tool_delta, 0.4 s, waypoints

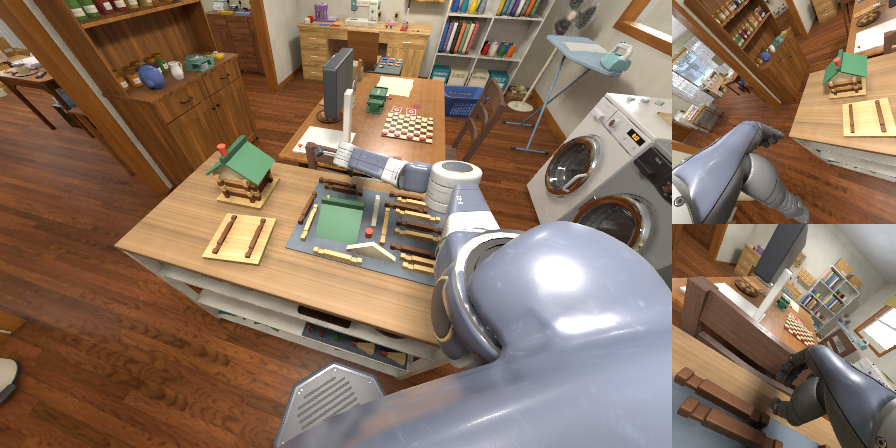R 66 554 713, 7 97 24, 30 -25 92, 24, tips 15 27 125, 24 66 125, 6 66 125, -10 40 66, -22 39 60. L -473 219 159, 0 100 0, 47 0 -88, 96, tips 15 12 123, 21 -106 124, 4 -106 125, -13 -107 122, -28 -104 102. Base. Head -28 51. Camera 646, 0 78 62, 100 0 0

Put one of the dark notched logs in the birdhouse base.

R501496517499499500499t500500500i500500500m500500500r500500500l500499500 L500500500 B500500500 E501500
